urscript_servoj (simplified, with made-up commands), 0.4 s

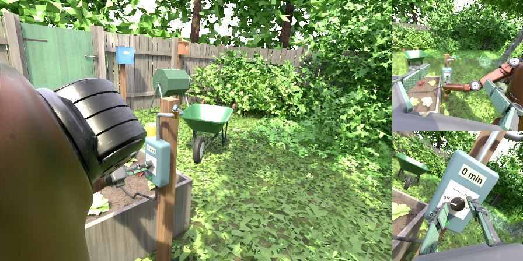R joints 55 7 70 35 40 62 66, 630 -683 729, -1 -100 0, -72 0 70, 52. L joints 75 51 -20 82 138 -78 126, 628 64 1278, -17 -97 -16, -96 20 -18, 138. Torso joints 328. Camera -201 -142 1258, 65 -69 -32, -70 -71 8
right: servoj([0.9591, 0.1262, 1.2136, 0.6195, 0.7029, 1.0758, 1.1519])
right: rq_move(159)
left: servoj([1.3134, 0.8932, -0.3418, 1.4293, 2.4142, -1.3622, 2.2063])
left: rq_move(0)
set_torso([0.328])

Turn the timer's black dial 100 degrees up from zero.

right: servoj([0.9592, 0.1319, 1.2120, 0.6110, 0.7050, 1.0758, 1.1536])
right: rq_move(233)
